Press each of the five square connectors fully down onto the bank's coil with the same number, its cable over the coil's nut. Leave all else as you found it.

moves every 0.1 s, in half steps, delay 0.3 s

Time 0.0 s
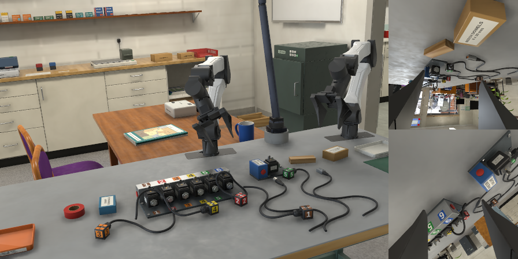C517 R518614582534576445589455493075 L616613601449570449565493425075

hold
R497494494501498504500
R489484486504492510500
R480466465505486519500
R471450440505480528500
R467444418504474536500
R469448404507472537500
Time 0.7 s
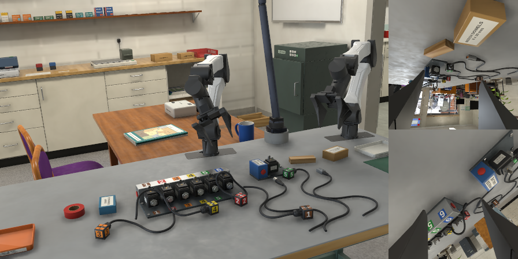C517 R517613581533578447590458494075 L616613601449570449565493425075

R475460393509470539500
R480470388507470539500
R489480392507472537500
R498488399506474533500
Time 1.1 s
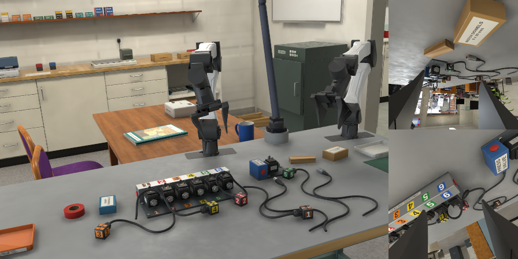C517 R511602562521587455598481510075 L616613601449570449565493425075

R507496413505476528500
R510500431504480522500
R509502450503486518500
R508502464502490512500
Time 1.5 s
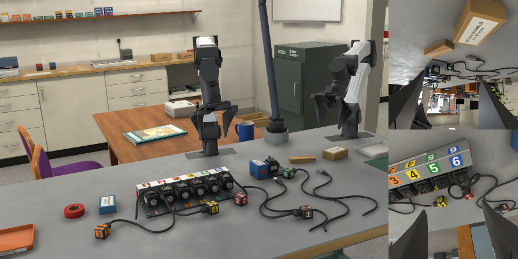C517 R509600544510591459597500524075 L616613601449570449565493425075

R504502479
R502502489503496504500
R501500496503498504500
hold
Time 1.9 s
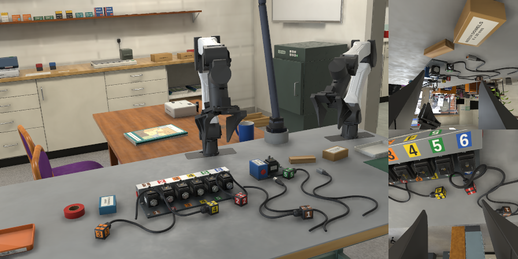C517 R511600535505592461595508531075 L616613601449570449565493425075

R500500500
R499504492504508499500
R495508483507522495494
R495518462512544486500
